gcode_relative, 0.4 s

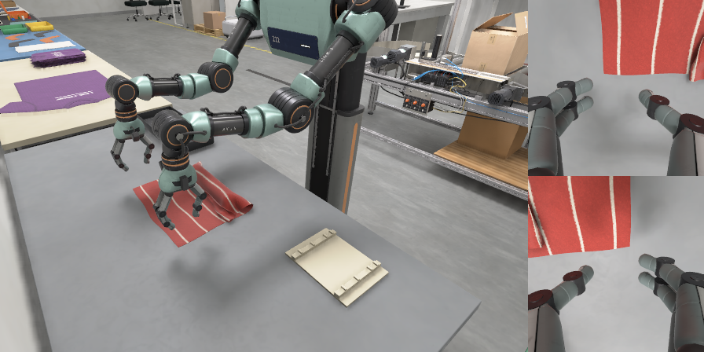R 622 -173 91, 5 -1 -100, 100 -1 5, 52, tips 0 -35 146, 12 34 147, -12 34 147. L 623 169 90, 5 0 -100, -100 0 -5, 53, tips 0 35 146, 12 -34 147, -12 -34 146. Base. Camera 848 810 620, -51 -67 -54, -80 61 -1

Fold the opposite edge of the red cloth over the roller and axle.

T1 G91 G1 X-11.0 Y21.2 Z-42.9 A0.2 B2.2 C0.8 S52.1
T2 G91 G1 X-14.3 Y-18.1 Z-42.8 A0.1 B2.0 C0.6 S53.0
